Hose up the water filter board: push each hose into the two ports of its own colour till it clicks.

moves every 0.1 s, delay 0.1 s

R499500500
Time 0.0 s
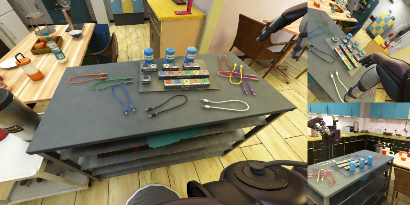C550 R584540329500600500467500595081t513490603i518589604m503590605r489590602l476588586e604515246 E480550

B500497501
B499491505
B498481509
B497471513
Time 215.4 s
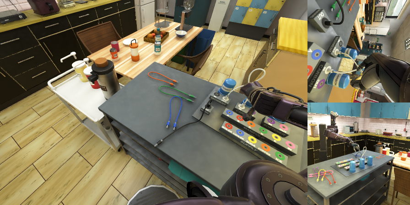C550 R611601342573562528468495595016t513520604i513560605m505536562r492534556l482533550e614551251 E480550

B500500499
B495496490
B487488474
B478480457
B472475445
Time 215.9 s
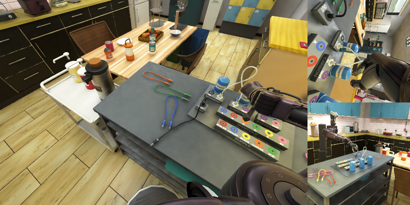C550 R612601342573562528469495595016t513520604i513560605m505536562r492534556l482533550e616551250 E480550

B468472438
B468472438
B472476444
B477481454
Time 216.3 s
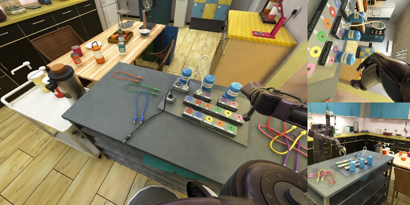C550 R611602342573563528468494595016t513520604i513560605m505536562r492534556l482533550e613551251 E480550

B486488471
B494495489
hold
hold
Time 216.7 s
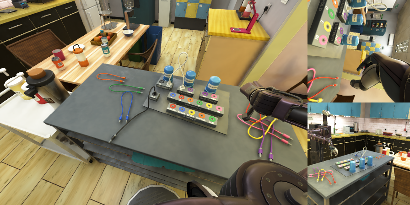C550 R610601342573562528468494595016t513520604i513560605m505536562r492534556l482533550e613551252 E480550

hold
hold
hold
hold
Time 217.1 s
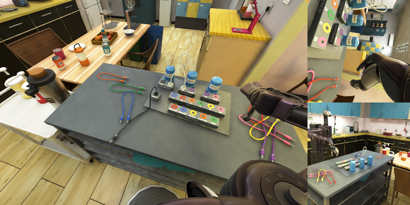C550 R611601342573562528469494595016t513520604i513560605m505536562r492534556l482533550e614551251 E480550

hold
hold
hold
hold
R497500501
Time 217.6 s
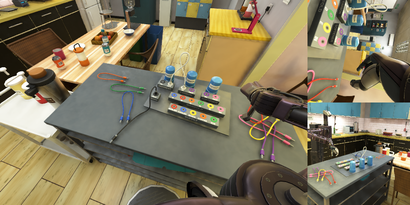C550 R611601342573562528469494595016t513520604i513560605m505536562r492534556l482533550e614551251 E480550

R491501505500499502500
R481504511499497504500
R469507517499495507500
R455510522498493510500
